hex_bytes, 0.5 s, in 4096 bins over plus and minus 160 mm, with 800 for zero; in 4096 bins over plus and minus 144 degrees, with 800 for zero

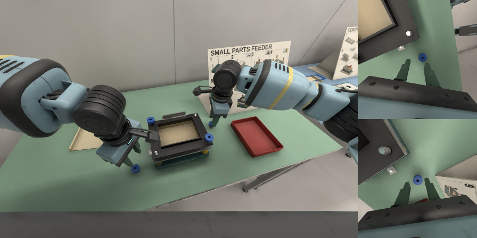R 147 403 351, 0 100 1, 3 -1 100, 38. L -143 371 170, 0 100 2, -35 2 -94, 36. Base. Head 0 49. Camera 1338, 0 75 66, 100 0 0

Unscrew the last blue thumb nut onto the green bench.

8846465267FF800A86A857AF48C4ED7FC803AE3A7B800800800800800
